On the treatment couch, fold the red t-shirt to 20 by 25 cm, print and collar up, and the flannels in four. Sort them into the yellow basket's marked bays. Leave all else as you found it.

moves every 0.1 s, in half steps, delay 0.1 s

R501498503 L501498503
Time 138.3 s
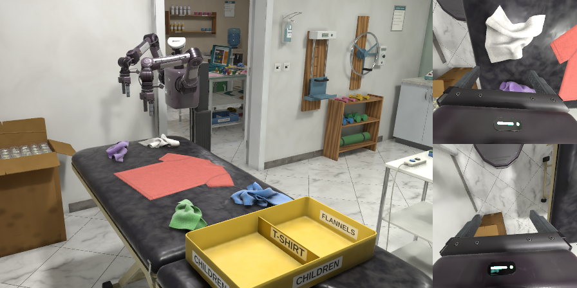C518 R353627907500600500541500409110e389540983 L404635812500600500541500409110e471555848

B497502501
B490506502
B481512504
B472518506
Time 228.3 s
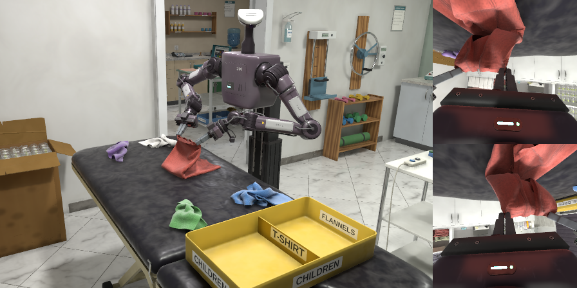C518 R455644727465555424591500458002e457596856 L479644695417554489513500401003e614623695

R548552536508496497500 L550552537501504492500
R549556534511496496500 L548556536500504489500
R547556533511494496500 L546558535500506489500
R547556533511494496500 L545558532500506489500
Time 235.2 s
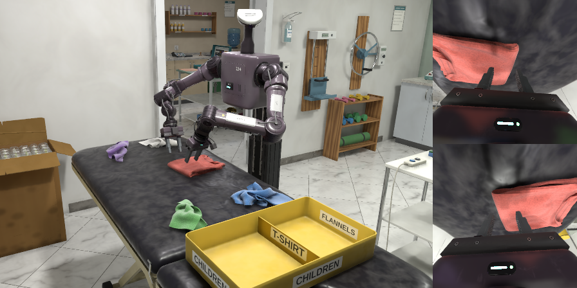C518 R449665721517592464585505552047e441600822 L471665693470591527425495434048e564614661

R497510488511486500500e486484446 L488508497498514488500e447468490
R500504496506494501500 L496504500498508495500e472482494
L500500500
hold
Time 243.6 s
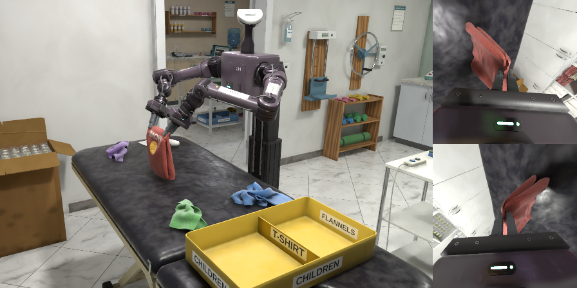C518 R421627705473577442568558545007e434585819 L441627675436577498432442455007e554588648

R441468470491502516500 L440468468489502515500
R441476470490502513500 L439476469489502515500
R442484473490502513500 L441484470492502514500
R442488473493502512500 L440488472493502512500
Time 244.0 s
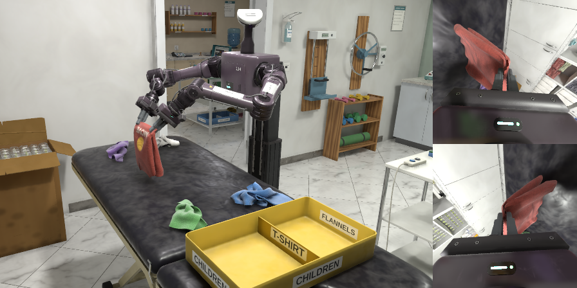C518 R408621698465569437562568540007e433583817 L427621668428569494438432461007e548587649

R440490472493502512500 L438490471493502512500
R438490471493502510500 L439490469493500510500
R440492472493502510500 L439492469493500510500
R444492474494502508500 L442494473496502509500
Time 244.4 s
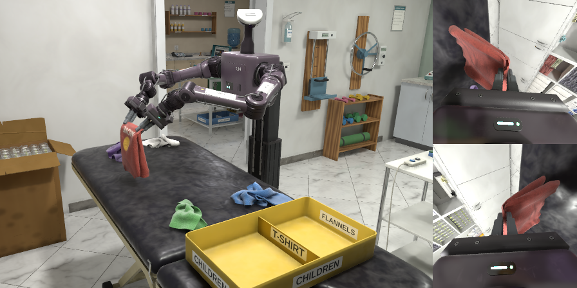C518 R394619691459563434557574536007e433584813 L413619661423563491443426465007e542586651

R449494476495500507500 L449494476497502507500
R460494483496500505500 L459494480498500506500
R471496487498502504500 L471496487498500506500
R485496494 L487496494
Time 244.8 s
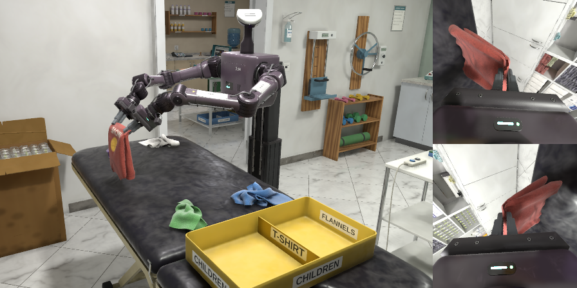C518 R383619686456559433554577533007e432584808 L401618656420559491446422467007e534585655

R500496500499500502500
L504498500
R504498502
hold
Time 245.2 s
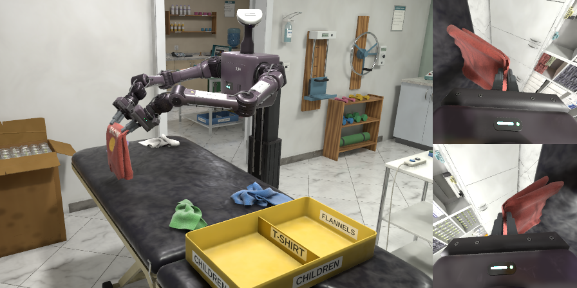C518 R382618685455559433553578533007e432584806 L400618655419558491447422467007e532585656

hold
hold
hold
hold
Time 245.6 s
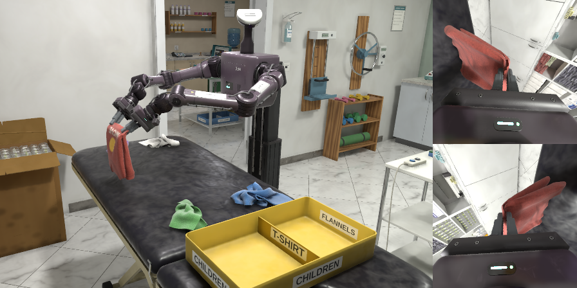C518 R381619685455559433553578533007e432584806 L400618655419558491447422467007e532585656

hold
hold
hold
hold
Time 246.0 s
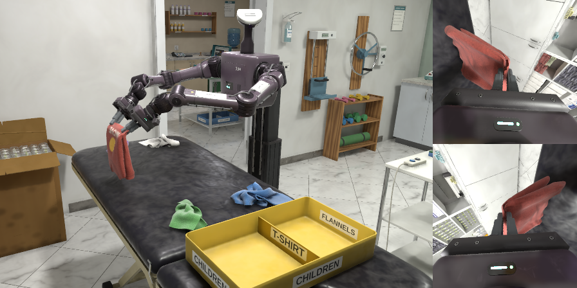C518 R381619685455559433553578533007e432584806 L400618655419558491447422467007e532585656

hold
hold
hold
hold
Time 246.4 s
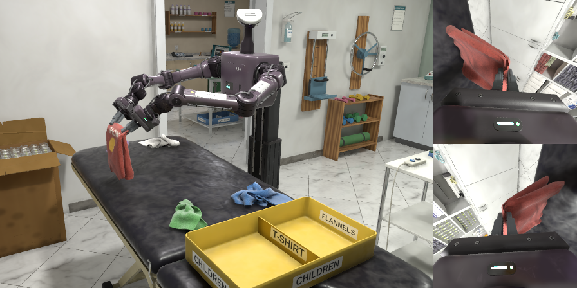C518 R381619685455559433553578533007e432584806 L400618655419558491447422467007e532585656

hold
hold
R491510496 L491510496
R482524490499500502500 L482524492498500499500
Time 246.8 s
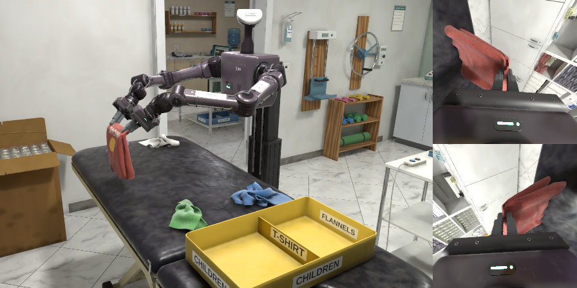C518 R381619685455559433553578533007e432584806 L400619655419558491447422467007e532585656

R484540491 L483540493
R493548495e504512486 L493548497
R514548508 L513550510
R534544521 L534546521
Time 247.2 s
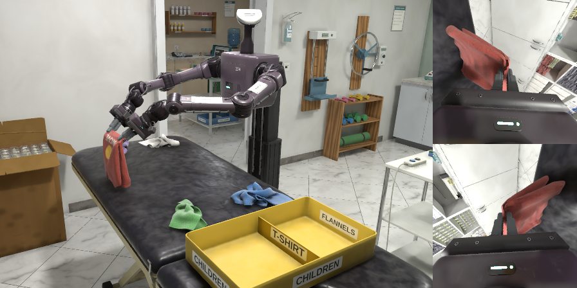C518 R378628683455559432553578533007e433586804 L396628654420559490447422468007e529587659

R545542528 L544542523
R545540526 L545540526
R542540524 L544540525
R542542524501500498500 L544540525501500498500
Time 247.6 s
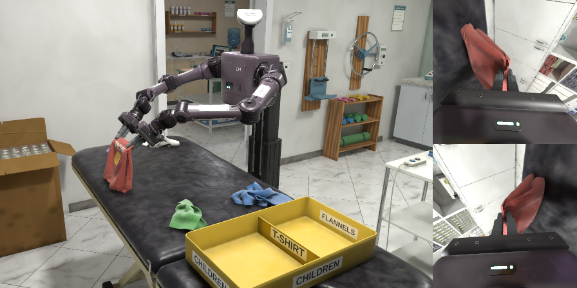C518 R387638689455558432553578532007e434591811 L405638659420559490447422468007e537593657

R545538526 L545538526e527514492
R546536529501500498500 L545536528503500499500
R547536527501500498500 L546536529
R545536526501500498500 L547536527501500498500
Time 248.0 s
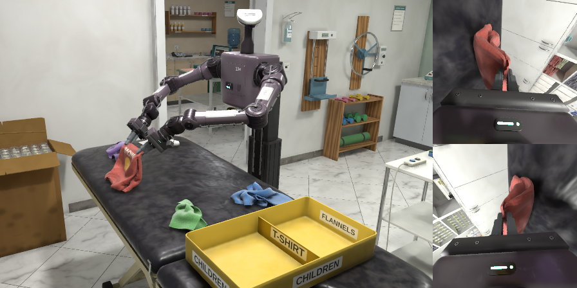C518 R396647695456560433554577533007e436594817 L414647665420560491446423466007e544597655

R545536526502500496500 L546538524502500496500
R545538526502500496500 L545538526502502496500
R545538528503500497500e506504516 L545536528502502496500
R546536529503500497500 L545536528503500497500
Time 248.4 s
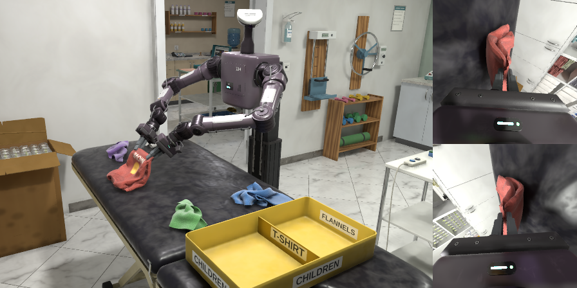C518 R406656701457562434556575534007e439596823 L424656671422562492444425466007e552601654

R547536527502500496500 L546536529503500497500
R547538527502500496500 L547538527502500494500
R547534527502500496500 L547534527
R546534529502500496500 L547536527502500496500
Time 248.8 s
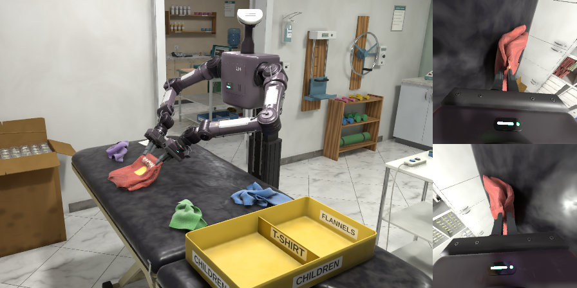C518 R416664706459564435558573535007e441598827 L434664677424565493441427464007e558604654

R546534529503500497500 L546536529503500497500
R546534529504500495500 L546532529503500497500
R545530526502500494500 L545530526502500494500e515502500
R540526524502500496500 L539526526
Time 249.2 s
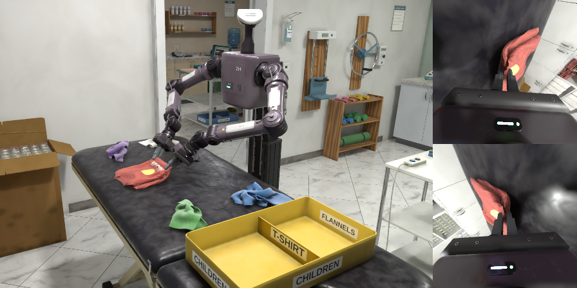C518 R426672713461567437561570537007e443600831 L444672683426567495439430463007e564606654

R531520520 L531520520502500496500
R523514517501500498500 L524514515
R516506509 L514506508
R506500502
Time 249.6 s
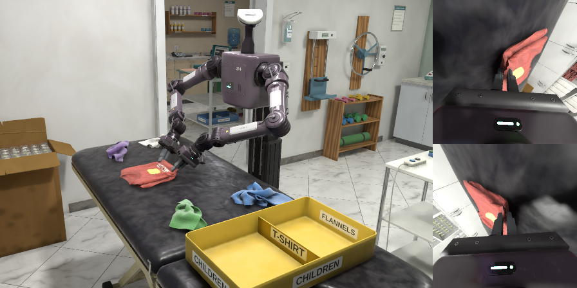C518 R432676717463568437562569538007e445601833 L450676687428569495438432462007e567607654

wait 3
R502498501500500500511 L502498501500500500511
hold
R504496502503500499526 L504494502502500501526
R513488510 L517486505
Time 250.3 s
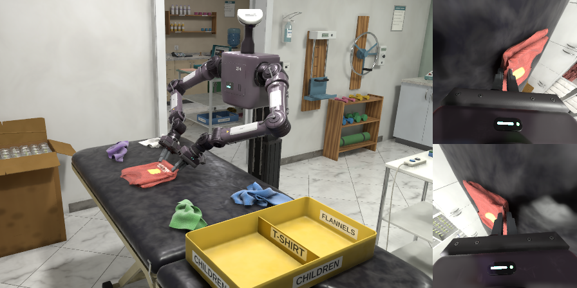C518 R432676717463568437562569538007e445601833 L450676687428569495437432462007e568607655

R524478521500500500523 L532480507
R530476531 L541476511
R533474534e500478526 L545472513
R529472534498504495500 L541472511504496500500
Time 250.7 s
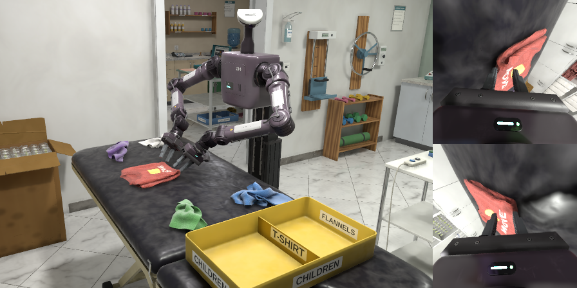C518 R436672721463569438563568538034e445598837 L456672688427569496438432461033e573605653

R525472533496510489500 L537470510510490498500
R521470531495514487500 L535468509516484498500
R519466532492518483500 L534468508520482500500
R515472526492516483500 L526472505517484501500
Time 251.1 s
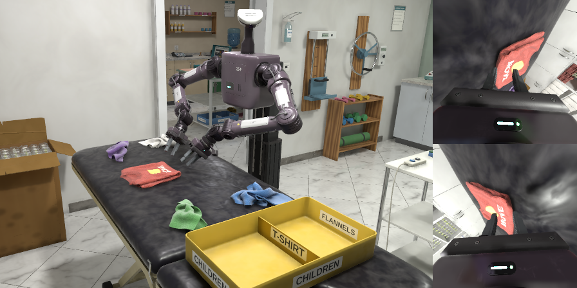C518 R442666728464570438569564532034e446593844 L464666691428570496440436452033e580602651

R510480517494512489500 L520480504513488499500
R505490509498508495500
L502498501
hold
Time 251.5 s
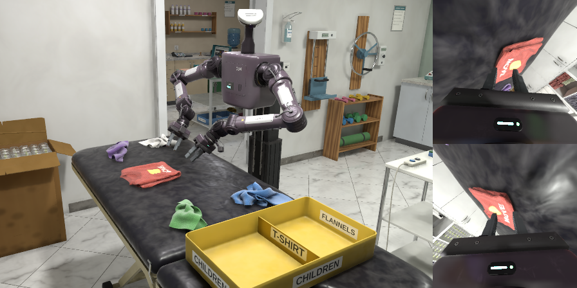C518 R444661732464570439578559522034e448590848 L469661691429570496445441441033e584600651

hold
B500500499
L502498501500498500500 B500500495
B500500486
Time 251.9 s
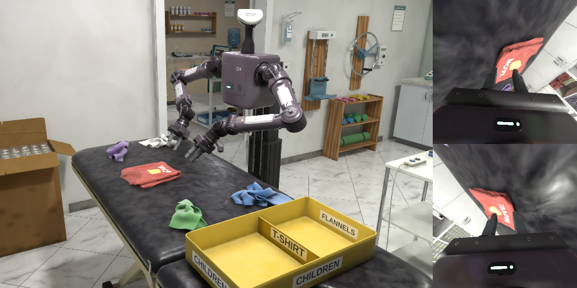C518 R443661732464570439578559522034e448590848 L468661691429570496445441441033e583600651

L502498501500500500500 B500500475
B500500465
B500500456
B500500448
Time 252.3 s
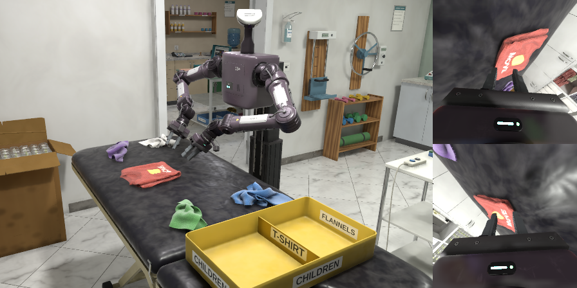C518 R441661739460570442579559517034e453590855 L463661697429570501441441445033e575600649

B500500440
B500500434
B500500429
B500500425
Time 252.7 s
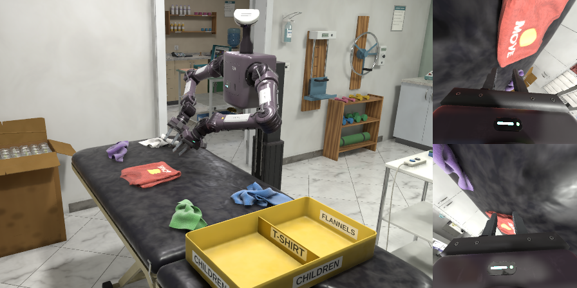C518 R437661760450570450581559502034e470590872 L451661715430570514432441456033e552600647

B500500423
B500500422
B500500422
B500500424
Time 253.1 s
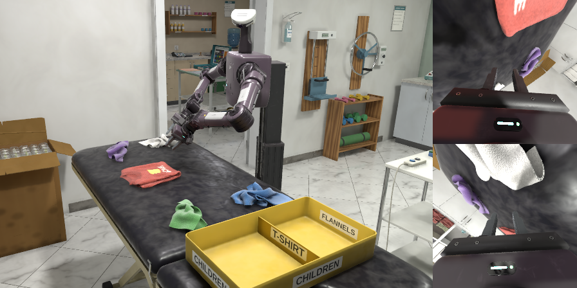C518 R437661788439570463579559483034e496590889 L440661740436570530424441473033e523600651

B500500427
B500500431
B500500436
B500500443
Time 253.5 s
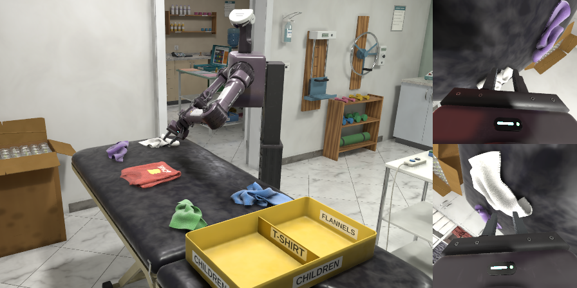C518 R444661813433570478573559466034e524590898 L436661766444570543420441491033e496600661

B500500450
B500500459
B500500469
B500500479
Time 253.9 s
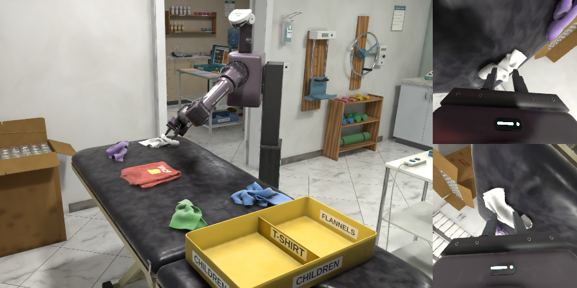C518 R452661830430570488567559455034e544590901 L437661785451570552419441504033e480600671

B500500489
hold
hold
hold
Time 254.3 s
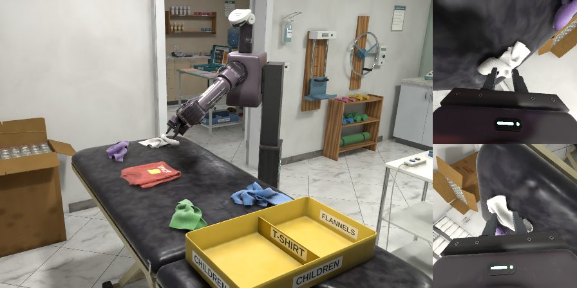C518 R454661834429570491565559452034e549590902 L437661790454570554419441507033e475600674

hold
hold
R497496501496508498500 L492496508502498496500
R493492501493516497497 L482492516501498492500
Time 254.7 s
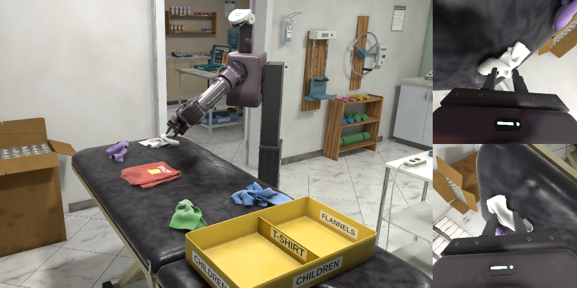C518 R454661834430571492565559451034e549590902 L437661790454571554419442507033e476600674

R486488503489522495500 L470490524503498488500
R483488504485528494500 L465488531504496485497
R483490504483532493500 L462488532503496484500
R483492504483532493500 L462492532503496484500
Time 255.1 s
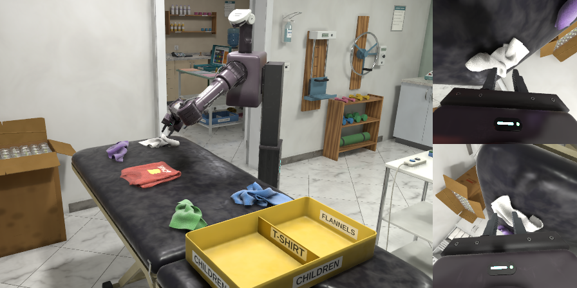C518 R451659835432573498556551434031e546592901 L430659796460573554414450504033e471602680

R483492504483532493500 L462494532505496483500
R483494504483532493497 L464494533504496485500
R483496504483532493500 L462494532503494484500
R485498504484532491500e462530477 L462496532503494484500
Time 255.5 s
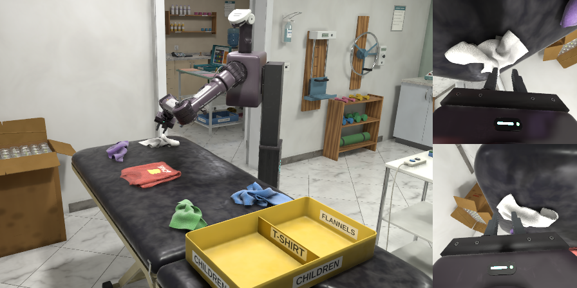C518 R446658836436577504540539417028e540597898 L421658803467577555408461500030e465603689

R486500503484532491500 L462498532504496485500
R484502502483532493500 L462500532504496485500
R485506500483532493500 L462502532503496484500
R484506502483532493500 L464504533503496484500
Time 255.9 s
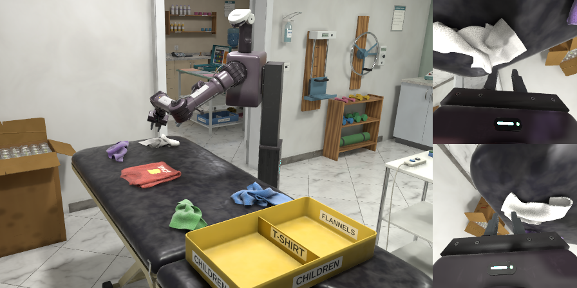C518 R442658837442581509520525405028e533604892 L412658810475579556404473495030e461604700

R484508502483532493500 L462508532504496485500
R486512503483532493500 L462510532504496485500
R484514502483532493500 L463512530504494485500
R485514500486530492500 L465512531504494485500
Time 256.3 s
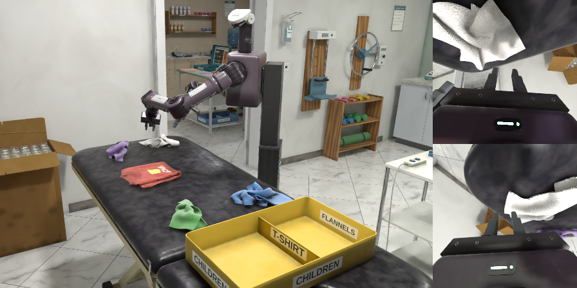C518 R439661837449586512498512401028e527611885 L403661818484580558401486492030e457602713

R487514501486528492500 L466514529503496484500
R488514502487526494500e477506482 L469512526504496486500
R491514501491520496500 L478512521502496490500
R494508499493514497500 L486508513501498494500
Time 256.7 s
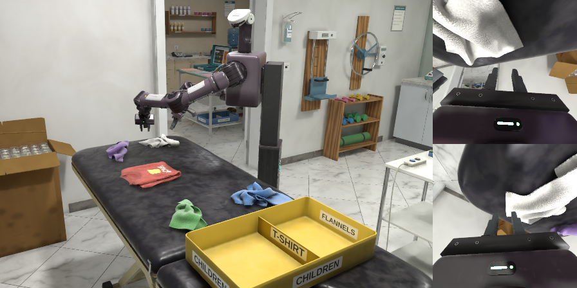C518 R435665838457589512477503403028e521614879 L396664824491580560401498488030e454599728

R498502499496508498500 L494502504
hold
hold
R501498498500500500500
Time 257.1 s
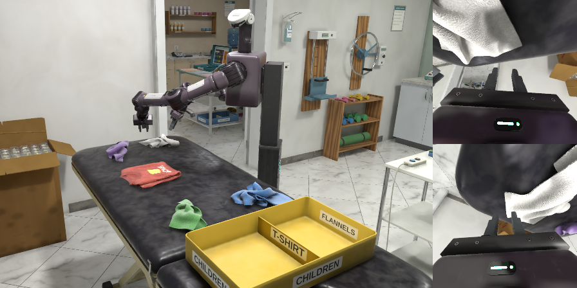C518 R434666838458590512472500404028e520615878 L394665826492580560401500488030e454596734

R501498498
L503498499
R503498499
hold
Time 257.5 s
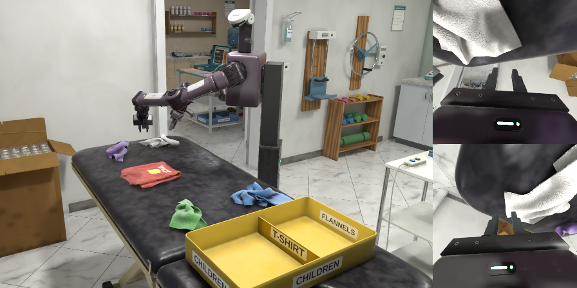C518 R434666838459590512472500404028e520615877 L394665826492580560401500487030e454597734

R503496497
R503496497
hold
hold
R495518487498502495500 L493516491
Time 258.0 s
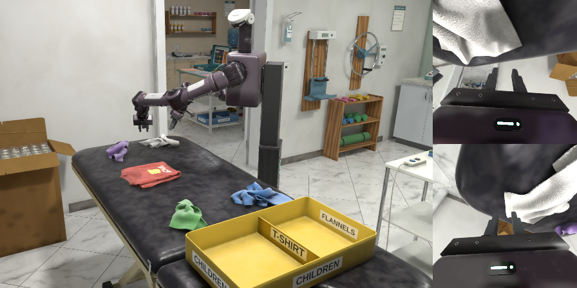C518 R434665838458590512472500404028e520615877 L394665826492580560401500487030e454596734

R490536474495504487500 L486534483
R490544474495504487500 L486542483501500498500
R495544481497502492500 L492542488
R501546492 L502546494
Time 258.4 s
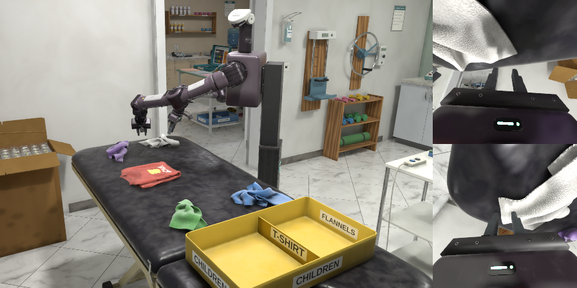C518 R432672834465593510470500405028e516616873 L391672823493580560401500488030e454596739

R503542497500500500500 L508542497
R504526502 L508520497
R502506501500500500500
L506498492500498500500
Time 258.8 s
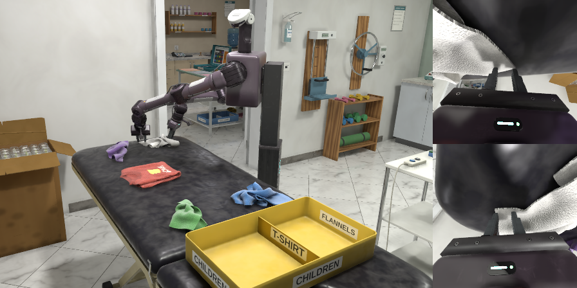C518 R432681833467594510470500405028e517617872 L390680823493580560401500488030e458593752

hold
R502498496
hold
hold
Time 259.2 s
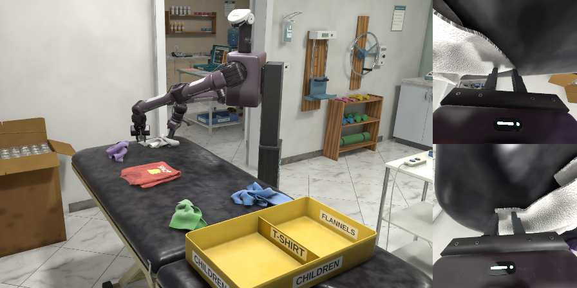C518 R432681833467594510470500405028e517617872 L390681823492580560401500487030e458593752

hold
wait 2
R502498496
hold
hold
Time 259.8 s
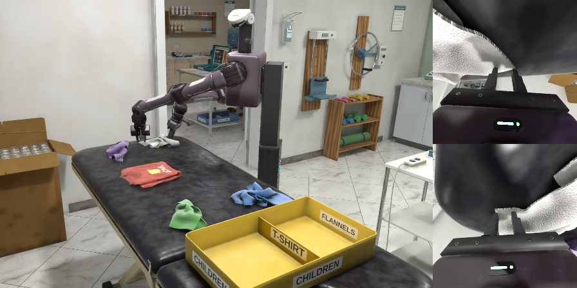C518 R432681833467594510470500405028e517618872 L390681823492580560401500487030e458593752

hold
R501500498
R501502498 L508498497
R503502499
R503502499 L509498495
